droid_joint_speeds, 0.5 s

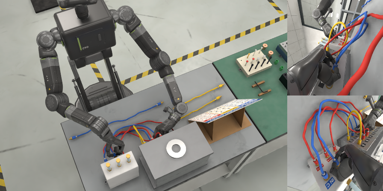R joints 59 14 -45 67 41 -71 -83, 663 -115 127, 69 -33 -65, -5 87 -50, 2, tips 20 35 105, 19 58 107, 7 45 63, -10 43 56, -22 42 51. L joints 52 22 -46 33 -39 56 40, 662 149 63, 67 -46 -59, 7 82 -57, 4, tips 20 -33 107, 18 -58 108, 7 -45 63, -10 -43 56, -22 -42 51. Torso joints 341. Base. Camera 1213 -183 1745, -45 19 -87, 41 91 -1

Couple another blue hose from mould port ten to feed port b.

[0.00, -0.01, 0.00, -0.02, 0.00, 0.01, -0.01, 1.00, 0.000, 0.000, 0.000, 0.000, 0.000, 0.000, 0.000, 0.000, 0.000, 0.000, 0.000, 0.000, 0.000, 0.000, 0.000, 0.00, 0.00, 0.00, 0.00, 0.00, 0.00, 0.00, 1.00, 0.000, 0.000, 0.000, 0.000, 0.000, 0.000, 0.000, 0.000, 0.000, 0.000, 0.000, 0.000, 0.000, 0.000, 0.000, 0.000, 0.000, 0.000, 0.000]
